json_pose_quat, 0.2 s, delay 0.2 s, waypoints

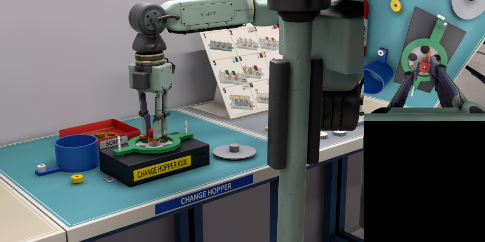R 550 237 95, 0 0 -100, -79 -62 0, 24. Base. Camera -683 594 479, 91 -31 -28, -34 -94 -3
{"arm": {"position": [0.550, 0.237, 0.095], "rotation": [0.002, 0.900, -0.437, 0.001], "gripper": 0.024}, "base": [0.000, 0.000, 0.000]}

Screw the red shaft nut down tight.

{"arm": {"rotation": [-0.001, 0.823, -0.568, 0.004], "gripper": 0.000}}
